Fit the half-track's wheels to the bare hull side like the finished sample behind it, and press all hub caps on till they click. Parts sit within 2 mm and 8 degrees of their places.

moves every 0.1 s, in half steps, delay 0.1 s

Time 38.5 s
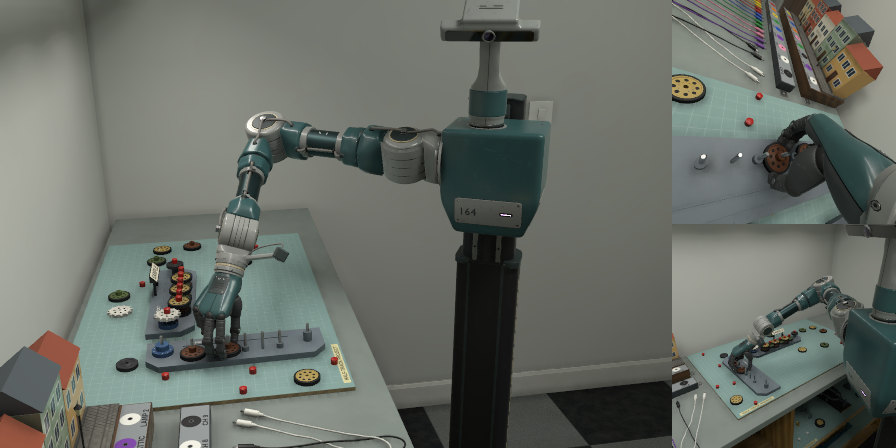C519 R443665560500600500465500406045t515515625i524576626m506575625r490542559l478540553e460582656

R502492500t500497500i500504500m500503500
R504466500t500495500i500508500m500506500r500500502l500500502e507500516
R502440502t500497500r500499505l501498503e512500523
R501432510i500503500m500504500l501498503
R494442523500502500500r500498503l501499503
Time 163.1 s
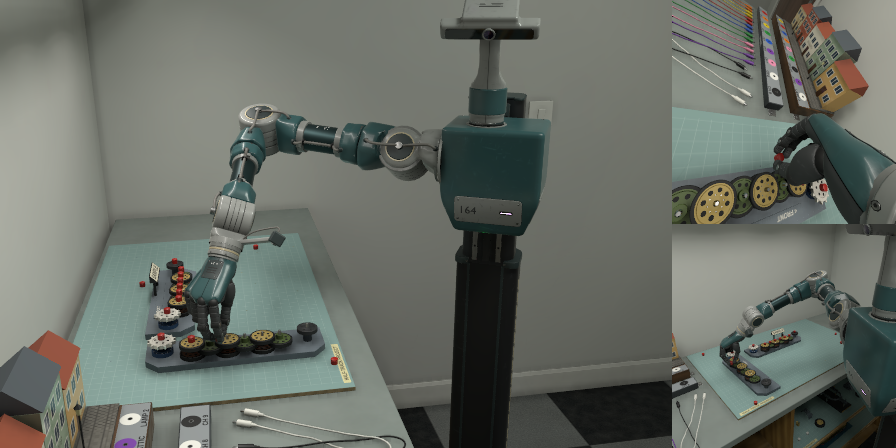C519 R441653550499600501466501406007t515535624i524557626m507557625r490541561l479539556e457574649

R479512536500478500500
R491522519500488500500
R499516508
hold
hold
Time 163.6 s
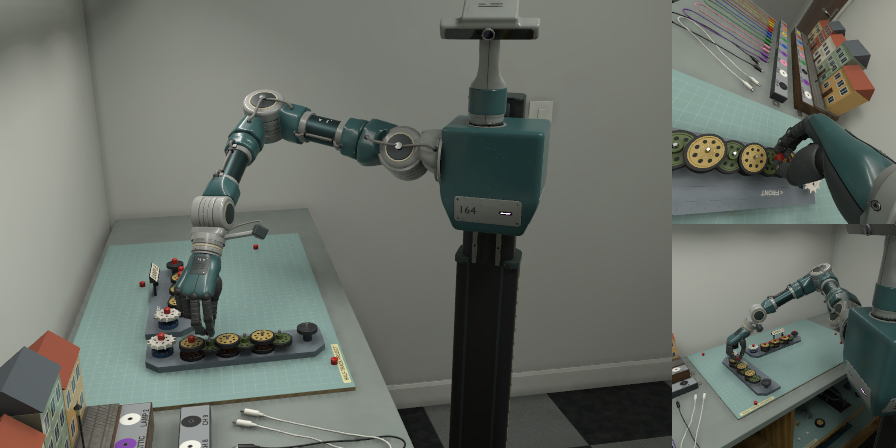C519 R436655558499600501482501402007t515535624i524557626m507557625r490541561l479539556e459569652

hold
hold
hold
R506498500
hold
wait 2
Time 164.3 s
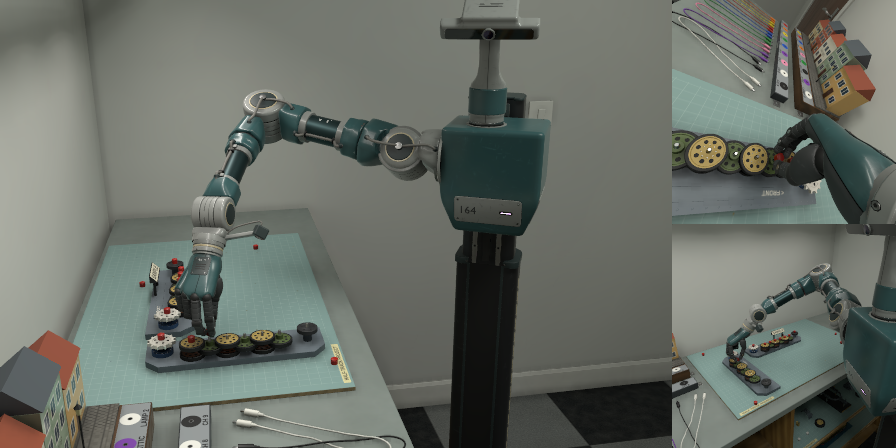C519 R436655558499600501482501402007t515535624i524557626m507557625r490541561l479539556e459569652

R502502500
R502504500
R502510502
R504512502
R504510500
R504504500
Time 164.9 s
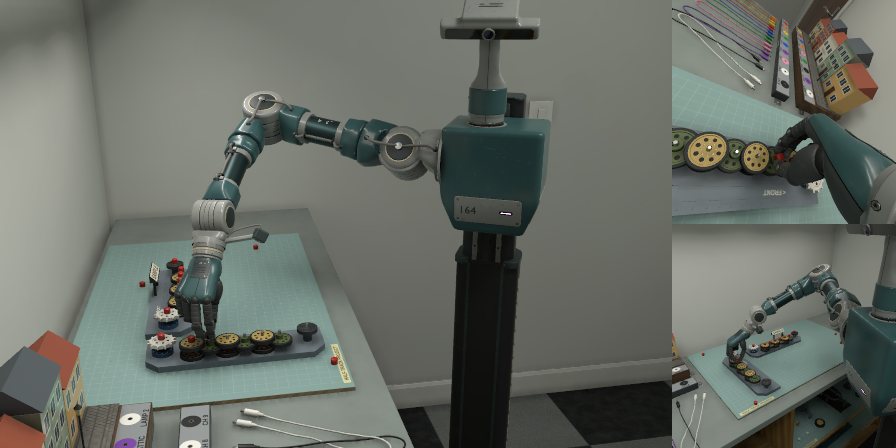C519 R436657558499600501482501402007t515535624i524557626m507557625r490541561l479539556e459570652

hold
hold
Rt501502499i500498499m500499500
R504500500t499500500i500499500m500499500
Rt500499500i500501500m500501500
R504498500t500498500i500502500m500502500
